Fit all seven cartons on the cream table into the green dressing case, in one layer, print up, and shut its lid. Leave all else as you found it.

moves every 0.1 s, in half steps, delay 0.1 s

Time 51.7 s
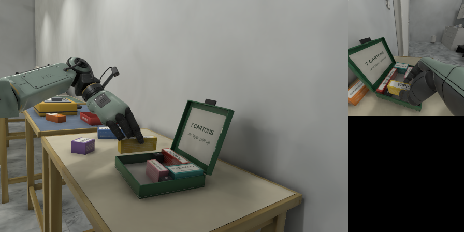C509 R478547424553581526545499411009t520537648i521577650m508554575r487551567e403517355

R500522497
R498524499499500502500
R499526502
R499526504
R499524504
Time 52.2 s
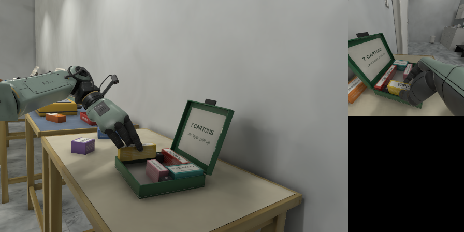C509 R478554425553581525545498411009t520537648i521577650m508554575r487551567e403517355

R498518503
R499508502
R500502500
hold
hold
Rt501506498i501493498
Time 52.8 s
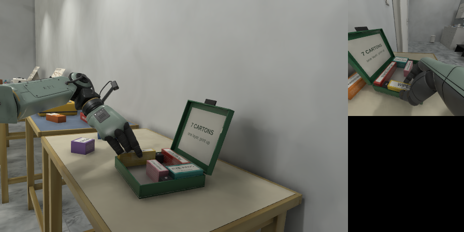C509 R478558425553581525545498411009t520537648i521577650m508554575r487551567e403517355

R500500500499500502500t501500500i500499500
R500500500500500500500t500499500i500501500
hold
R500498500i500501500
R500496500499500502500t500499500
R500482500t500495500i499505500m500500501r500500501
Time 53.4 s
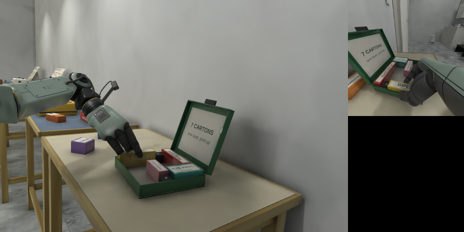C509 R478558425553581525545498411012t520535648i520579650m508554575r487551567e403517355

R498468503500498500500t500489500i499509500m500499506r500498506
R484462513497490500500t500488500i499511500m500498509r500497508
R466464525494480501500t500488500i500511500m500498509r500497508
R440472541490468500500t500489500i500511500m499500507r500499506
R420484551488458499500t500488500i500511500m499501505r500500504
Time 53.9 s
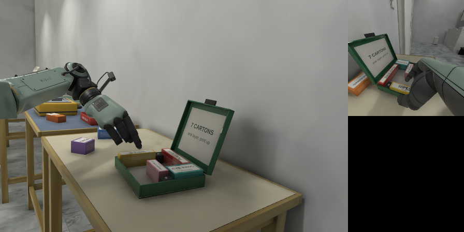C509 R474550428550582527552497415030t520522648i519592650m508552584r487548575e402517355

R409492556487452498500t500490500i500508500m500501503
R406496554488450496500r500500501
R402500549488450496500r500500501
R401502543489450495500
R408506538491454496500
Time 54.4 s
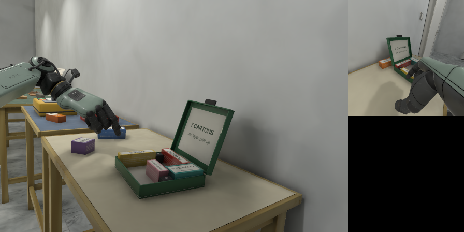C509 R449547443538585536583486446050t520509648i519603650m508553589r487548579e394519351

R421510530492460494500
R443518519495472497500
R467522509498482499500
R487514505
hold
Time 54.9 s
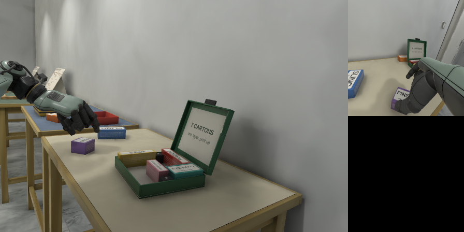C509 R430551450530586541595479475050t520509648i519603650m508553589r487548580e391520346

hold
R501500498
hold
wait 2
R500512500t500503500i500499500
R500524500t500507500i500495500m500500499r500500499
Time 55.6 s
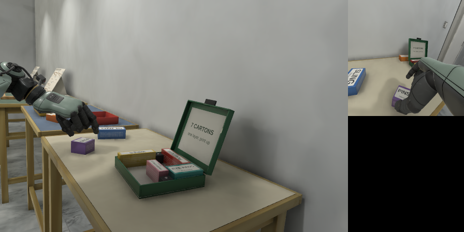C509 R429552450529586541595479476050t520509648i519603650m508553589r487548580e391520345

R500530500t500502500i500499500m500500501r500501500
R500530500i500499500m500500501r500500501
R500528497r500500501
R498522499
R500512500
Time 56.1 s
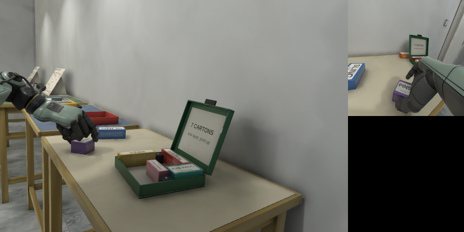C509 R429559450529586541595479476046t520512648i519601650m508553590r487548580e391520345

R500504500
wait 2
Rt500503500i500498500
Rt500506500i500495500
Rt500509500i500492500
Rt500505500i500490500
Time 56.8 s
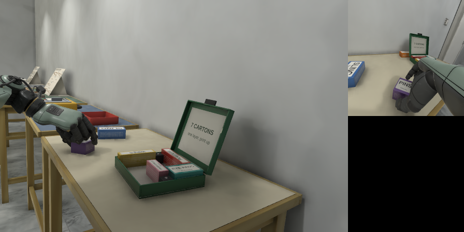C509 R429561450529586541595479476042t520514648i519598650m508553590r487548580e391520344

Rt500504500i500495500
Rt500498500i500499500
Rt500504500i501495500m500500499r500500499
Rt500511499i501489498m500499496r500500496
R500496500t501515498i502485497
R500482500m500500496r500500496
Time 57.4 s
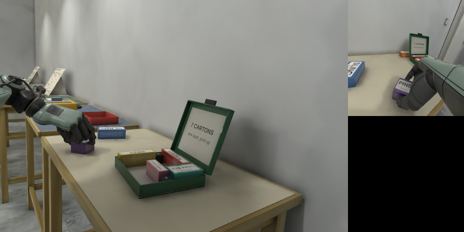C509 R429561450529586541595479476032t520519649i520590650m508552588r487548578e391520344

R502464501498502499500t501517498i501486498m500500496r500500497
R508452499i501486498m500500496r500500497
R521448495499506502500m500500496r500500497
R552458488500516500500m500500496r500501497
R584470481500526500500t501515498m500500496r500501497
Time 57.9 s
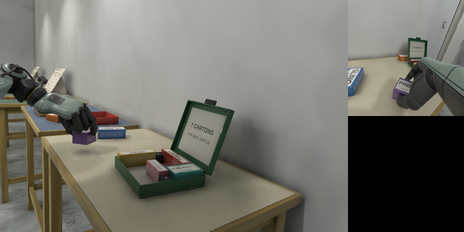C509 R432551449530587540594479474031t520521649i519589650m508552582r487548573e391520346

R606484471500532500500
R613490464500536500500m500501498r500501497
R614492455501538498500
R610492450500538497500m500501498r500501498
R609494442498536499500
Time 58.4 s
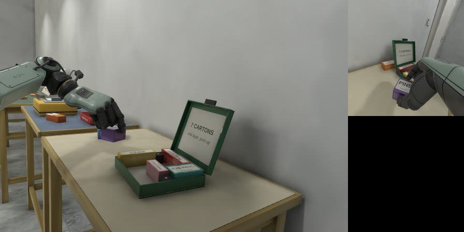C509 R460546441540587530583480448031t520521649i519589650m508553577r487550568e397518352

R607494438498536499500
R603496433500536497500
R598494430501536498500
R588498430500534500500
R575504435498530499500
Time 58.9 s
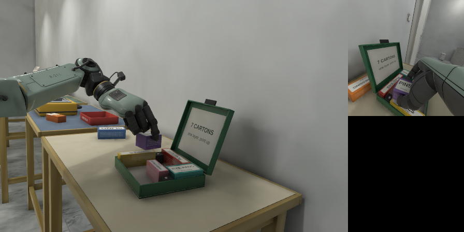C509 R489545422548587515561480423031t520521649i519589650m508553576r487551567e407516356

R552512451498522499500
R531514470500514497500
R514510488
hold
hold
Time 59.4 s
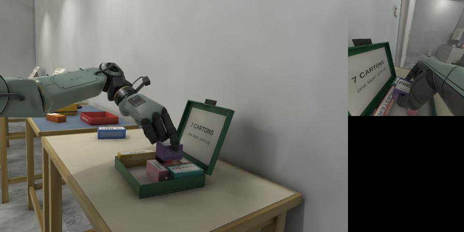C509 R502547411550586506546479414031t520521649i519589650m508553576r487551567e413515357

hold
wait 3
R498504499502498501500
R500508497503498502500
R500512497
R501516498502500501500
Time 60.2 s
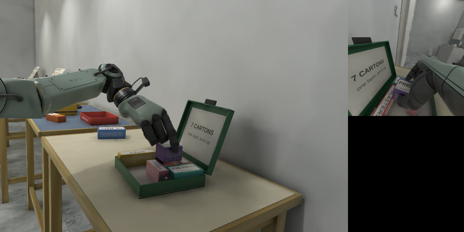C509 R501548410550587507547480414031t520521649i519589650m508553576r487551567e412515356

R500520500
R500522500
R499522502493500495500
R498520503486500492500
R497518505484500491500
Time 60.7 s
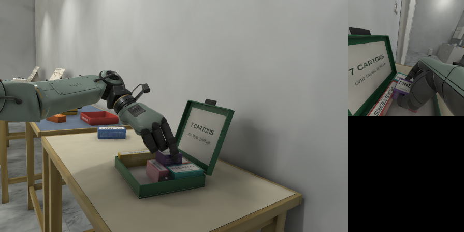C509 R501554410550586506547479414031t520521649i519589650m508553576r487551567e412515356

R498514503487500494500
R500508500492500497500
R500502500
hold
hold
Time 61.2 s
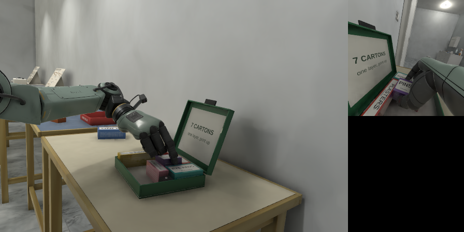C509 R501557411554584498545468417031t520521649i519589650m508553576r487551567e413514360

R500500500501498498500t501512498i502489498r500501500
Rt500504500i500496500
Rt500499500i500501500r500499500
R500498500r500499500
hold
Rt500499500i500501500
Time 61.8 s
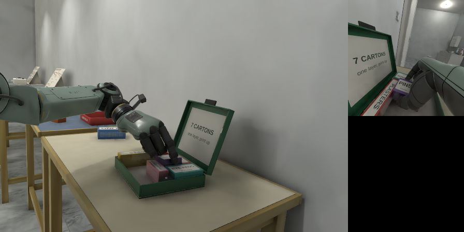C509 R501557411555584499546469417034t519519649i519591650m508553576r487550567e412514359

R497498500t500497500i500503500
R498492503t500494500i500507500m500499504r500499504
R499476502t500492500i500509500m500498508r500499506
R499462502t500491500i500510500m500499510r500499506
R498454506500498500500t500491500i500510500m500500508r500499507
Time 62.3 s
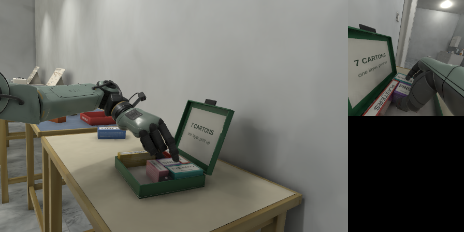C509 R501554411555584499546469417043t519513649i519598650m508552580r487549571e412514359

R496450519503492500500t500490500i500511500m500501505r500499506
R487462550504478501500t500489500i500511500m500501503
R477478579509464501500t500489500i500510500r500500502
R467492599510456502500i500507500
R462500607511452505500
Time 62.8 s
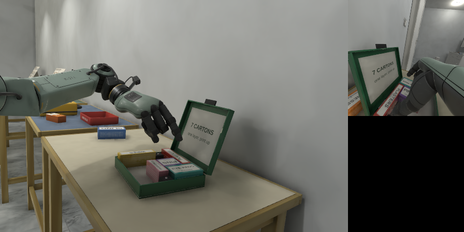C509 R498544422553584511559472424069t519496649i519616650m508553589r487548579e410514359

R455504610511450505500
R449504608513450506500
R443504609511450508500
R440502607510450507500
R435502603509452509500
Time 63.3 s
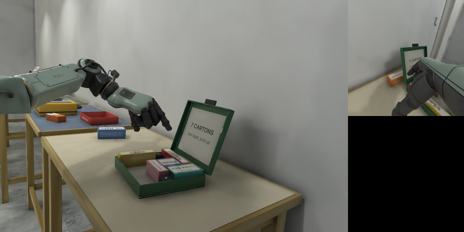C509 R485544453537584539588482456074t519493649i519619650m508553589r487548580e406515360

R430504597509452511500
R426504595509454511500
R423504593508454510500
R419504592506454512500
R416506585505456511500
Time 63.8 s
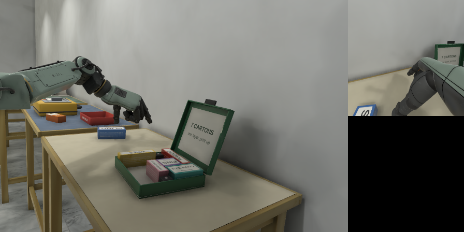C509 R464545481509583555600491497074t519493649i519619650m508553589r487548580e405513365

R419510578505460511500
R427516566503464510500
R449520545503474507500
R470522525501486506500
R486514510502494504500
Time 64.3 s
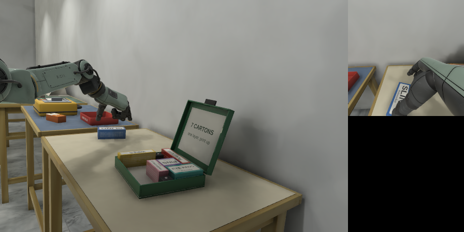C509 R444548500484582555595499530074t519493649i519619650m508553589r487548580e405509372

hold
hold
R500500500500500500500
hold
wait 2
R502510501t500496499i500504499
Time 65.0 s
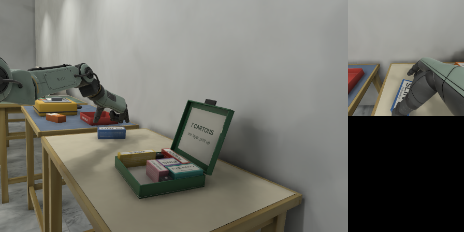C509 R442550501481581556595500533074t519493649i519619650m508553589r487548580e405509372

R503522500t501494498i501506498
R501530498
R500530500t500497499
R500528500
R500522500
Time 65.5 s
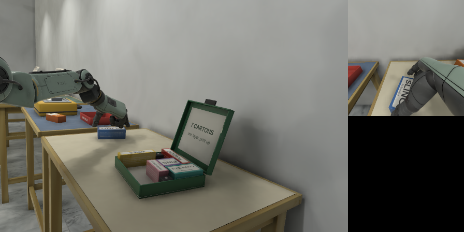C509 R442556501481581555595500533081t520487647i520621650m508553589r487548580e405509372

R500512500
hold
hold
hold
Rt500509501i499498500
Rt500511501i499496500
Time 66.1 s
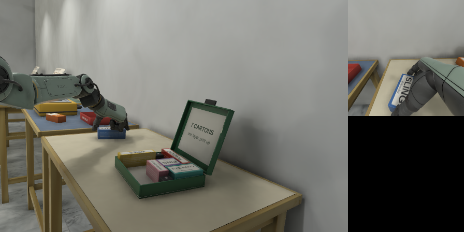C509 R442559501481581556595500533080t520487647i520621650m508553589r487548580e405509373

Rt500506501
Rt500508503i500498501
Rt500513503i501491502m500500496r500500497
Rt500520503i501487502r500500496
R500494500i500485503m500500496
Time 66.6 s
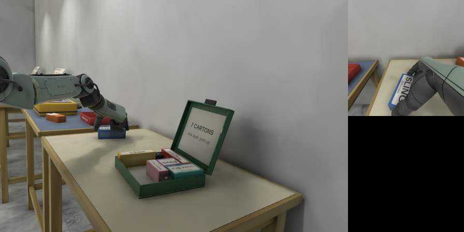C509 R442559501481581556595500533073t520493649i520618650m508553587r487548578e405509373

R500478500t499516502m500500496r500500497
R501462498t500514502i501483503m500500496r500500497
R506452495500502500500i501484503m500500496r500500497
R518452481500508500500t500516502m500500496r500501497
R540462457500516500500m500500496r500501497
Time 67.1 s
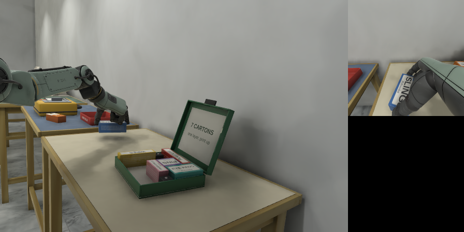C509 R443550500482581556595500531072t519494649i520617651m508553580r487548573e405509372

R556474434500526500500
R567486418500532500500t501516502m500501498r500501497
R570492407500536500500
R570496400500538500500
R566498399498540499500r499502499
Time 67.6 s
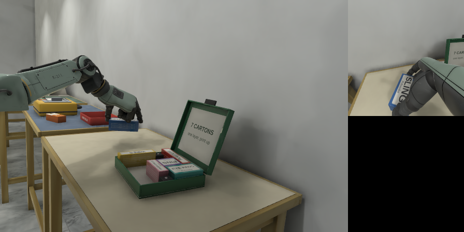C509 R460545479497581559600500504073t519494649i520618651m508554576r487550568e405514361

R561498396498540499500
R555498394500540500500
R551498392500542500500
R546498388498544499500
R540498387498544499500
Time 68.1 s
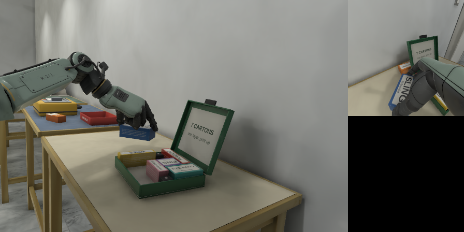C509 R476544450519581556594501467073t519494649i520618651m508554576r486552567e403519348

R535496388498544499500
R530496384498544499500
R524498382497546500500
R517498382497548500500
R510498388498546499500
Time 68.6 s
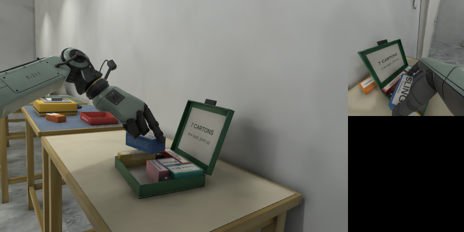C509 R485543418540581543573501432073t519494649i520618651m508554576r486552567e400521338

R505504396498542499500
R500508412498536499500
R499514443497526500500
R500516468497514500500
R499512487
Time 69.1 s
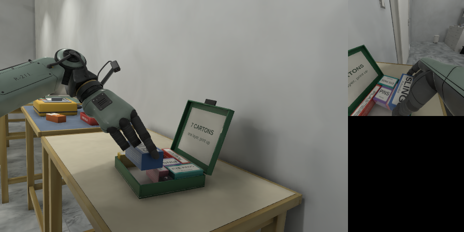C509 R486545395551581529549500413073t519494649i520618651m508554576r486552567e398522331

R500504497500502500500
R500500500500502500500
hold
hold
hold
hold
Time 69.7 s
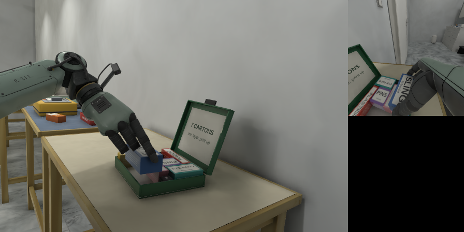C509 R486546394552581528547500412073t519494649i520618651m508554576r486552567e397522331

R500502500
R500506500
R500512500
R500514500
R502514501
R503516502
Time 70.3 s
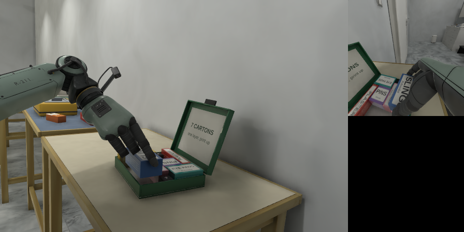C509 R486548394552581528547500412073t519494649i520618651m508554576r486552567e397522330

R503518502
R502520501
R501522498
R501524496
R501524496
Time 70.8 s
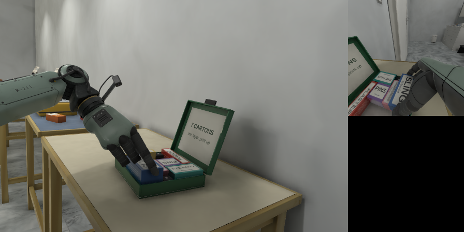C509 R487554394552581528547500412073t519494649i520618651m508554576r486552567e397522330

R502520497
R501512498t502516502i499485502m500500499
R500504500
hold
hold
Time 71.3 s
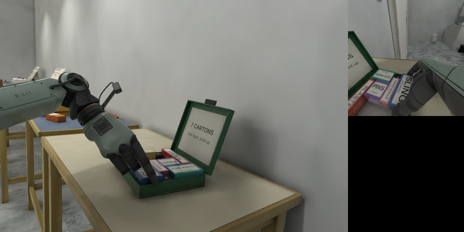C509 R487558394552581528547500412072t521494649i519617650m508554576r486552567e397522329

Rt500512502i501489502
R500500500501500498500t500504501i500496501
R500500500500500500500t500499500i500501500
hold
R500498500
R500498500501500498500t500500501i500499500
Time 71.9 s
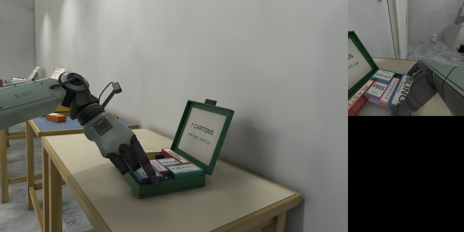C509 R487558394552581528547500412076t520491648i518620650m508554575r486552567e397522329

Rt500498500i500502500
R500498500499500502500t500495499i501505499m500499504r500498503
Ri501505499m500499507r501497507
R500494500m500500507r501497508
R500486500t499500500m500500507r500499507
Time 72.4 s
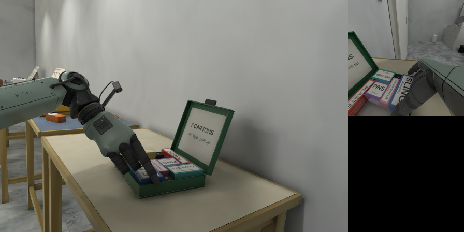C509 R487557394552581528547500412083t520487647i519624649m508553581r486549573e397522329

R500476500m500500507r500500505
R500472500r500500503
R500472500
R500484500m500500501r500500501
hold
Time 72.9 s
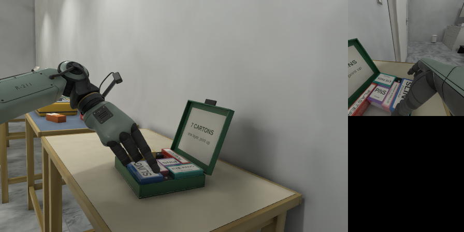C509 R487551394552581528547500412082t519487647i520623649m508553589r487549579e397522330

R500500500
hold
R500496500t500502501i500498501
R500480500t500505501i500494501
R502458501t500508501i500491501
R505430503499496502500t500510501i500491500
R510406507496494502500t500510501i500491500
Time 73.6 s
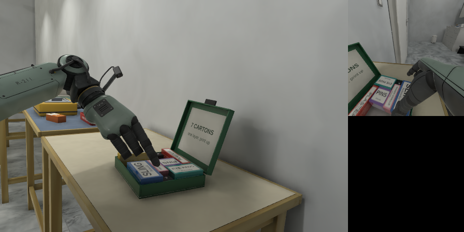C509 R487546394552581528547500412074t519491648i520616650m508553589r487549580e398522331

R521390515490488503500t500506500i500491500
R534386524487482505500t500504498i500490500
R551398536479472505500t500503498i500489500
R566414546472464505500t500506500i500489500
R573442553469460503500t500509500i500495500
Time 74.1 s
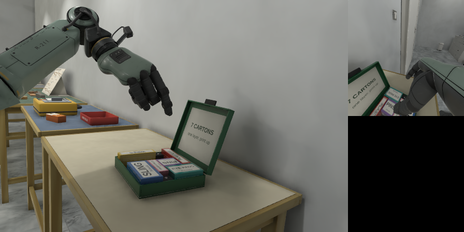C509 R494518399544586526561493421054t520503649i520600650m508553589r487549580e408519345

R574468554467458499500t500510500i500496500
R574486554466456496500t500511500i500496500
R571496555469456493500t500504500i500499500
R571502555471456489500t500503500i500494499r500500499
R570508554472456488500t499500500i500499500r500499500
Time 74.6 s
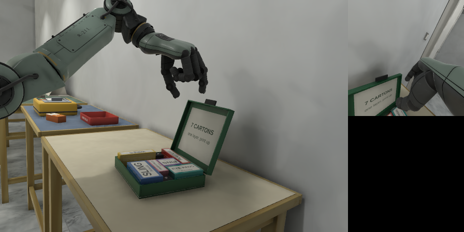C509 R514509413536592513586473456037t520516649i520592650m508553589r487549580e421512358

R563522549474460484500t500504500
R553534542480464483500t500502500i500499500r500500501
R534540529489476488500t501507499i501493499m500500499r500501499
R515538513496488492500t500501500i500501500m500500501r500501500
R503526502t500501500m500500501
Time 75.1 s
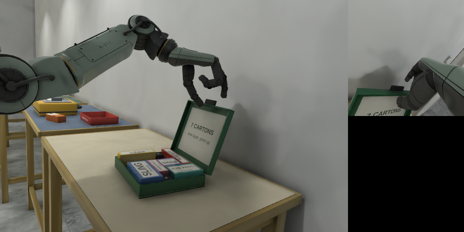C509 R530515425543590505590458493031t519520649i520588650m508553589r487548580e426510360

R500512500i499504500r500500501
hold
hold
hold
hold
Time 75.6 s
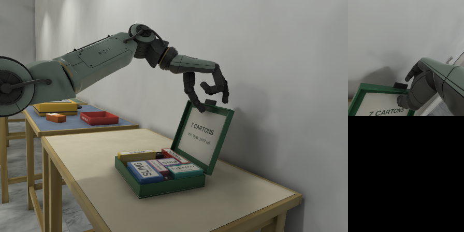C509 R531518425544589506590456495031t519521649i519591650m508553590r487549580e425511359

R494516498
R491532496
R489538495
R484530491
R456502476503498495500
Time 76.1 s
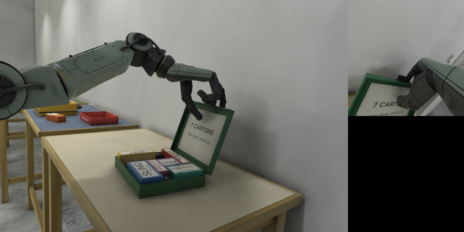C509 R529524424544590506590456495031t519521649i519591650m508553590r487549580e423512356

R425476460504498491500
R407478452505500489500
R408492453506500487500
R433502463504500491500i500498500
R462500478502500494500
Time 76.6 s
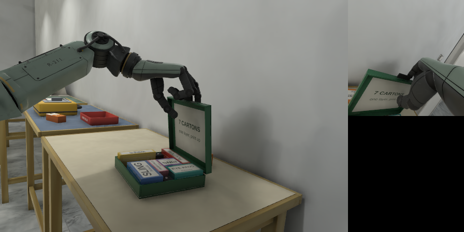C509 R509521413552585511585448494032t519521649i519592650m508553590r487549580e407520342

R482486490
R491472496
R492464497
R492466497i500501500
R495480497
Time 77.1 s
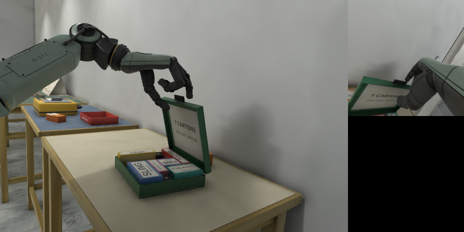C509 R505515411554583511584446494031t519521649i519590650m508553590r487549580e404521338

hold
R500500500
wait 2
R502480501t500496500i500504500
R505458506498498503500t500493500i500507500
R514440522490494510500t500490500i500510500
